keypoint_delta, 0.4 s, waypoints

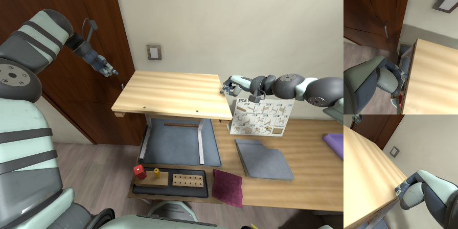R 220 302 401, -39 88 27, -34 -41 84, 0, tips 18 37 67, 14 43 105, 5 37 62, -8 34 56. L -248 252 475, 80 56 -23, 36 -75 -56, 0, tips 17 -37 68, 14 -40 104, 5 -37 62, -8 -34 56. Base. Head 6 48. Camera 822, 0 74 67, 100 0 0

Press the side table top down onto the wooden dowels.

R500505502501501498501502498t499500500i499505501m500500500r500500500 L523459520463551506465540516t500501500i500500500m500500500r500500501 B500500500
